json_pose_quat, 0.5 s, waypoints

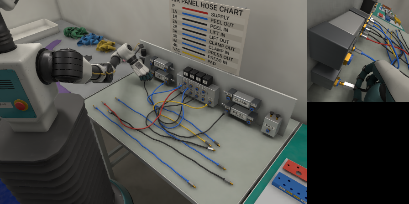R 555 -368 26, 16 -16 -98, -69 -73 1, 0, tips 18 38 106, 21 54 108, 6 45 63, -10 43 55, -22 42 50. Base. Camera -676 -570 854, 77 11 -63, 8 -99 -7
{"arm": {"position": [0.555, -0.368, 0.026], "rotation": [0.044, 0.924, -0.366, 0.102], "gripper": 0.000, "thumb": [0.018, 0.038, 0.106], "index": [0.021, 0.054, 0.108], "middle": [0.006, 0.045, 0.063], "ring": [-0.010, 0.043, 0.055], "little": [-0.022, 0.042, 0.050]}, "base": [0.000, 0.000, 0.000]}

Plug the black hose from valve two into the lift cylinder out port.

{"arm": {"position": [0.561, -0.369, 0.026], "thumb": [0.019, 0.051, 0.099], "index": [0.022, 0.041, 0.100], "little": [-0.022, 0.042, 0.051]}}
